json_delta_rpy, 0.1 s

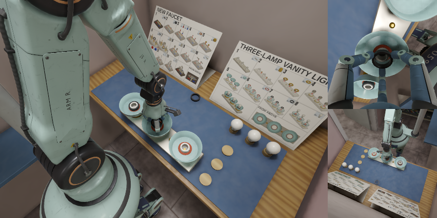R 269 17 115, -1 0 -100, -99 15 1, 44, tips 0 -30 146, 26 15 146, -26 15 146. Base. Camera 42 -279 743, 39 42 -82, 69 -72 -4

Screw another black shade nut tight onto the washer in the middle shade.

{"arm": {"position": {"x": -0.1, "y": 0.0, "z": -3.1}, "grip": 0.21}}
